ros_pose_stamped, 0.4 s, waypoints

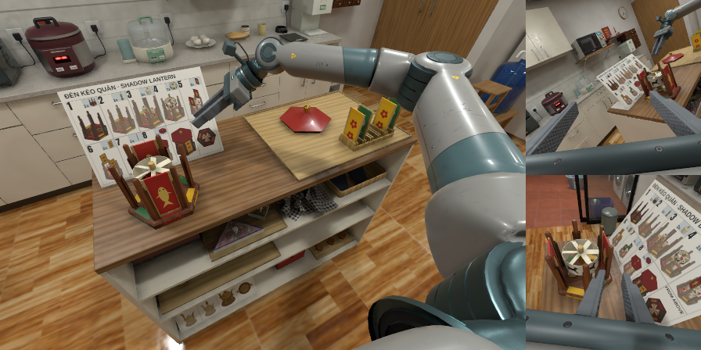R 730 -150 220, 30 73 -61, 93 -37 0, 30. L 464 475 292, 75 -66 -7, -64 -70 -31, 128. Base. Head -28 45. Camera 127 -37 582, 63 -33 -70, -46 -89 0
right_pose: {position: {x: 0.7299, y: -0.1496, z: 0.2205}, orientation: {x: -0.744, y: -0.503, z: -0.364, w: 0.246}}
right_gripper: {position: 0.0298}
left_pose: {position: {x: 0.4641, y: 0.4752, z: 0.2921}, orientation: {x: 0.634, y: -0.364, z: 0.669, w: 0.136}}
left_gripper: {position: 0.1280}
base: {forward: 0.0000, left: 0.0000, turn_left: 0.000}
head: {pan: -0.480, tilt: 0.778}

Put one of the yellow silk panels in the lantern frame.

right_pose: {position: {x: 0.6929, y: -0.3253, z: 0.2165}, orientation: {x: -0.826, y: -0.352, z: -0.405, w: 0.172}}
left_pose: {position: {x: 0.4642, y: 0.4745, z: 0.2923}, orientation: {x: 0.634, y: -0.364, z: 0.669, w: 0.136}}
base: {forward: 0.0000, left: 0.0001, turn_left: 0.000}
